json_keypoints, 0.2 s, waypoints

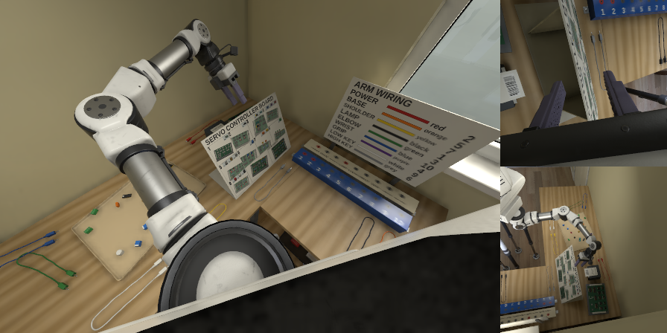R 798 -122 316, -27 -46 -85, -74 -46 49, 50. Base. Head -15 55. Camera 240 -19 689, 56 -15 -82, -26 -97 0
{"arm": {"points": [830.9, -67.4, 417.8, 824.1, -106.1, 299.1, 772.3, -138.7, 333.5]}, "base": [0.0, 0.0, 0.000], "head": [-0.262, 0.959]}

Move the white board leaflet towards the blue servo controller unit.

{"arm": {"points": [830.4, -67.1, 402.7, 824.2, -105.8, 284.0, 772.6, -138.8, 318.2]}, "base": [-0.2, 0.2, 0.000]}
